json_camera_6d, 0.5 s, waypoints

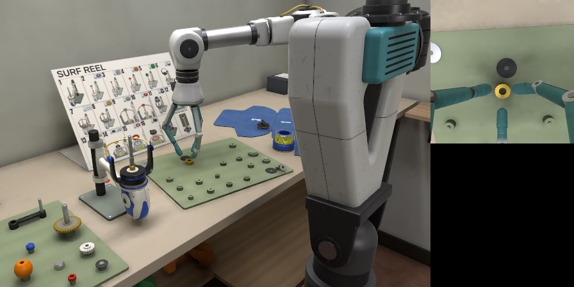R -74 24 1072, -1 92 39, 100 0 2, 34, tips 0 -24 199, 20 11 200, -20 11 200. Camera 486, 1 -92 -39
{"arm": {"position": [-0.074, 0.024, 1.072], "rotation": [-0.021, -0.391, 0.920, 1.000, -0.002, 0.022], "gripper": 0.034, "thumb": [0.000, -0.024, 0.199], "index": [0.020, 0.011, 0.200], "middle": [-0.020, 0.011, 0.200]}}

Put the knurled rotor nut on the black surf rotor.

{"arm": {"position": [-0.074, 0.046, 1.081], "rotation": [-0.020, -0.392, 0.920, 1.000, 0.000, 0.022], "gripper": 0.034, "thumb": [0.000, -0.024, 0.200], "index": [0.021, 0.011, 0.200], "middle": [-0.020, 0.011, 0.200]}}
